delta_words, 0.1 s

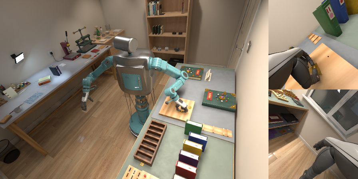R -577 886 921, 0 100 0, -37 0 -93, 96, tips 15 -12 123, 21 106 124, 4 106 125. L 269 984 810, 3 100 -2, -88 4 47, 4, tips 18 -33 106, 19 -59 108, 6 -44 67. Base. Camera 1014, -10 63 77, 99 15 0

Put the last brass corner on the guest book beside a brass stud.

R right 0 L up 7 close 3t500499499i500503498m500500500 B500500500
